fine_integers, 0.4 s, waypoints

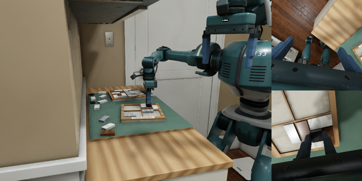R 305 -396 66, 1 -1 -100, -60 -80 0, 28. L 480 96 335, 0 0 -100, 0 -100 0, 110. Base. Camera 1024 361 398, -62 -74 -25, -77 64 -1
30456,-39647,6624,29755,-9952,110,2781,48009,9637,33540,31415,14,-7,11000,0,0,0

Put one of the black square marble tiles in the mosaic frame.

30174,-39374,6324,29826,-9870,24,2180,48034,9620,33535,31416,13,-1,11000,-7,-5,0
